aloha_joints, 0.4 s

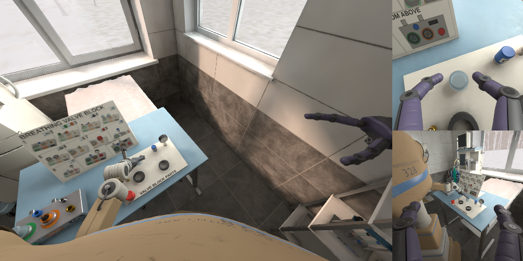R joints 20 78 -8 100 -70 66 132, 302 -305 469, -1 98 -19, 99 -2 -12, 126, tips 0 -74 146, 0 74 147. L joints -13 0 3 99 16 -46 93, 393 366 66, 61 23 -76, 35 -94 0, 51, tips 0 34 146, 0 -33 146. Torso joints 756. Base. Camera 89 2 729, 62 4 -78, 7 -100 0
[-0.220, 0.007, 0.045, 1.728, 0.274, -0.805, 1.624, 0.40, 0.000, 0.034, 0.146, 0.000, -0.033, 0.146, 0.350, 1.362, -0.134, 1.746, -1.217, 1.149, 2.304, 1.00, 0.000, -0.074, 0.146, 0.000, 0.074, 0.147, 0.756, 0.000, 0.000, 0.000]

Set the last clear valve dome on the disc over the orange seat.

[-0.216, 0.006, 0.043, 1.717, 0.270, -0.799, 1.623, 0.41, 0.000, 0.034, 0.146, 0.000, -0.034, 0.146, 0.352, 1.362, -0.137, 1.746, -1.217, 1.150, 2.304, 1.00, 0.000, -0.074, 0.146, 0.000, 0.074, 0.147, 0.756, 0.000, 0.000, 0.000]
